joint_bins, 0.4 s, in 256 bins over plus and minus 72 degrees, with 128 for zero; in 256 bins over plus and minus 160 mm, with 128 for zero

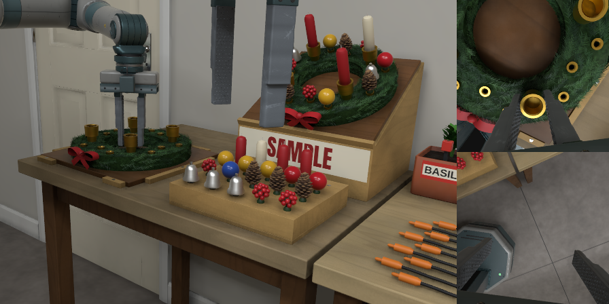R joints -20 124 25 120 -61 76 -140, 457 -393 269, 0 0 -100, 0 -100 0, 128. L joints 93 51 -99 132 -94 83 -30, 450 226 74, 0 0 -100, 93 -36 0, 35. Torso joints 621. Base. Camera 230 -881 358, 38 89 -26, 92 -38 4

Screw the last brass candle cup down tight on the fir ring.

128 128 128 128 128 128 128 255 129 128 126 128 128 127 50 49 128 128 128 128
